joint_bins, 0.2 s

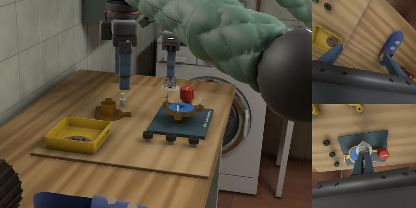R joints -33 113 40 124 108 -84 -118, 598 -399 157, 0 -1 -100, -26 -97 1, 5. L joints 107 21 -87 92 -75 98 -108, 764 -56 248, 0 0 -100, 0 100 0, 110. Torso joints 564. Camera 854 987 553, -15 -93 -33, -99 14 4

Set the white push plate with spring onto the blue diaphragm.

129 132 129 138 131 133 140 0 128 128 128 128 128 128 128 255 128
